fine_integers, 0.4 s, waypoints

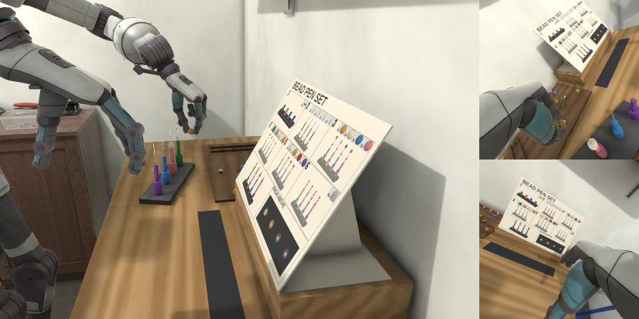R 489 -348 288, 0 0 -100, 100 0 0, 119, tips 21 -14 152, 30 130 154, 6 130 155. L 556 229 165, 1 1 -100, -93 36 -1, 3, tips 21 -41 153, 24 -75 155, 9 -55 82. Base. Camera 720 -845 482, -1 93 -37, 100 1 -1
48870,-34849,28827,-22219,-22201,44,11900,2128,-1360,15190,2993,12960,15360,574,13026,15451,55603,22932,16462,-17705,25774,-35,338,2135,-4118,15322,2420,-7510,15499,868,-5483,8176,0,0,0

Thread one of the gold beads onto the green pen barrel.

48870,-34851,28837,-22227,-22204,64,11900,2124,-1353,15192,2996,12954,15362,572,13023,15453,50563,27547,20352,-16547,26704,66,0,2231,-4699,15189,2496,-6935,15350,864,-5437,8243,13,5,1
